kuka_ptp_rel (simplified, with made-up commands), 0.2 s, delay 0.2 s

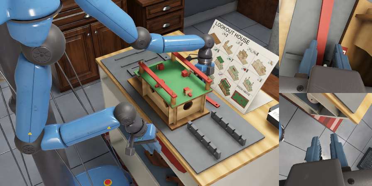R joints -11 -26 132 1 -81 -69, 363 -159 140, 42 9 -90, 90 -19 40, 20. L joints 15 33 50 19 -90 -63, 597 275 66, -3 -35 -94, -73 -63 26, 30. Torso joints 764. Base. Camera 370 -927 1063, -5 76 -65, 100 3 -5

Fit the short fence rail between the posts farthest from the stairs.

L: PTP_REL {A1 -0.02, A2 1.27, A3 -4.65, A4 0.08, A5 3.21, A6 -1.10}
